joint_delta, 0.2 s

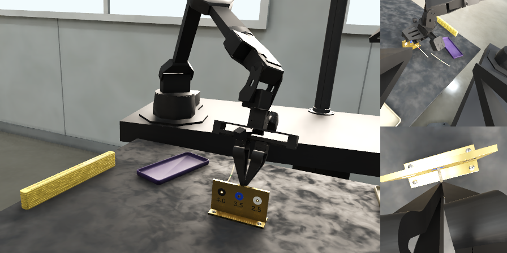R joints 37 32 85 162 -53 55, 503 -198 854, 30 -8 -95, -16 -99 3, 0. L joints 61 -10 116 43 7 137, 283 39 1107, 38 -85 -37, -91 -42 3, 66. Camera 1075 -161 1130, -93 -23 -29, -26 97 4

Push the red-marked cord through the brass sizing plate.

R499501498501499499499
